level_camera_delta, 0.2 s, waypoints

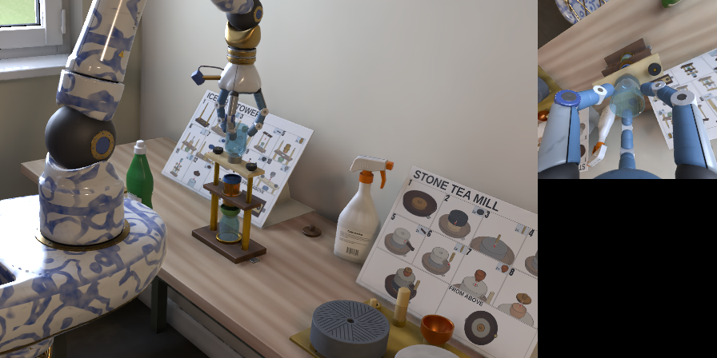R -30 467 1420, 1 100 0, 23 0 97, 44, tips 0 -30 145, 26 14 146, -27 15 146. Base. Camera 1441, 3 37 93, 100 -8 0

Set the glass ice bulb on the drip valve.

R500492500500500500504t500497500i503502500m497502500 B500500500
